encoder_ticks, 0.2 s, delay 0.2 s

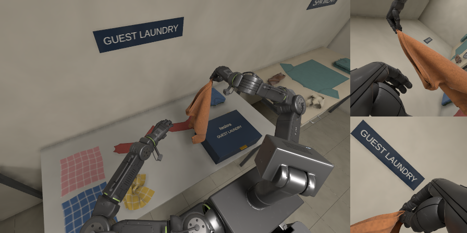R joints 119 51 -77 113 58 -81 61, 543 -181 641, 57 0 -82, 82 0 57, 0, tips 15 39 103, 19 46 107, 4 36 104, -11 38 102, -24 40 91. L joints 82 66 -77 121 115 -19 -31, 493 90 442, 36 -57 -74, -27 70 -67, 48, tips 13 -9 104, 17 -70 105, 3 -70 105, -11 -70 102, -23 -72 92. Torso joints 830. Base. Camera 86 314 1116, 54 -34 -77, -49 -87 5
3403,2633,1177,3336,2708,1122,2743,0,15,39,103,19,46,107,4,36,104,-11,38,102,-24,40,91,2983,2804,1174,3427,3354,1827,1701,48,13,-9,104,17,-70,105,3,-70,105,-11,-70,102,-23,-72,92,830,0,0,2048

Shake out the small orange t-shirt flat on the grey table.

3396,2633,1182,3337,2704,1121,2742,0,20,77,72,15,15,90,5,25,97,-11,38,102,-24,40,91,2987,2809,1158,3555,2602,1758,2344,48,13,-9,104,18,-70,105,3,-70,105,-11,-70,102,-23,-72,92,832,0,0,2048
